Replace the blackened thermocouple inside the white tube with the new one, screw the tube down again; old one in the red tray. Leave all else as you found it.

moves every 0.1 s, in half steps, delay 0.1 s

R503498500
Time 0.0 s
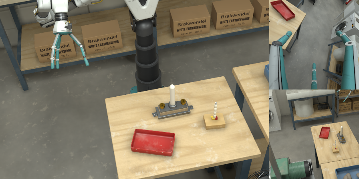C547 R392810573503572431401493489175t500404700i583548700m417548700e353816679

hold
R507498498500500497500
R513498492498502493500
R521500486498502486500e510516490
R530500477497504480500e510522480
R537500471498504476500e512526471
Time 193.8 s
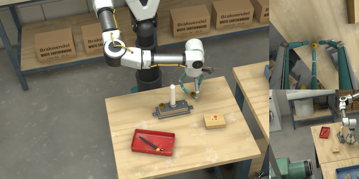C547 R538878581500600500425499433039t500473698i522513699m478513698e451792571

R502502501
hold
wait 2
Rt500506500i495497500m504498501
Rt500511500i490494500m509495501
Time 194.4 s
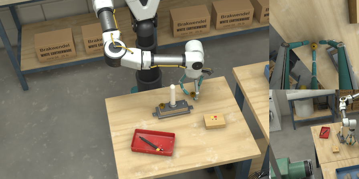C547 R538879581500600499425500433043t500472700i524514700m476514699e451793571

Rt500512500i489494500m510494500
Rt500503499i497498499m504498499
Rt500506498i493496497m508496497
Rt500510497i487492495m513492495
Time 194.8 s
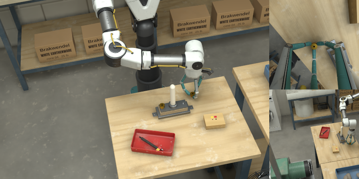C547 R538879581500600499425500433024t500482699i516509699m484509700e451793571

Rt500512496i485491494m515491494
hold
Ri486492495
hold
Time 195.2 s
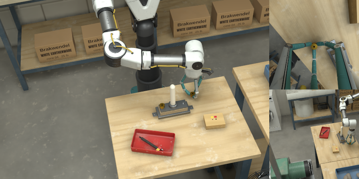C547 R538879581500600499425500433020t500484698i514508699m485509699e451793571

R500482503t500510497
R500456503
R498430499
R494416491
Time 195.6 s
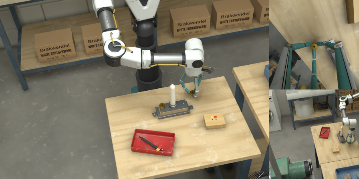C547 R538875581500600499425500433020t500484698i514508699m485509699e451791571

R482426474
R466448452
R454472435
R448486426
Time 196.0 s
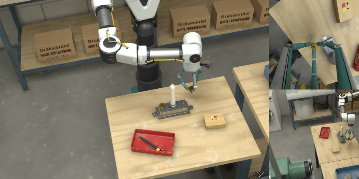C547 R534864575500600499425499433020t500484698i514508699m485509699e447785568

R450496430
R457506437
R468516453
R482524474
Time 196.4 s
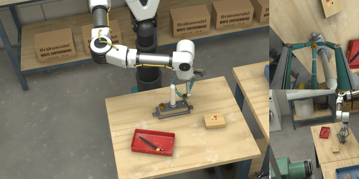C547 R526864563500600500425500433020t500484698i514508699m485509699e438783567

R495524494
R500516503500506500500
R502508504500528500500
R502502501498564499500
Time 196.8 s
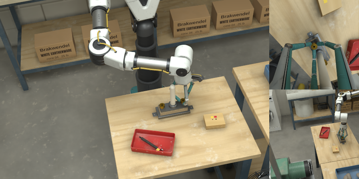C547 R524867561500600500424500435020t500484698i514508699m485509699e436785568

R500498503498594499500
R500498503500612500500
R502498501500618500500
R502498501500620500500
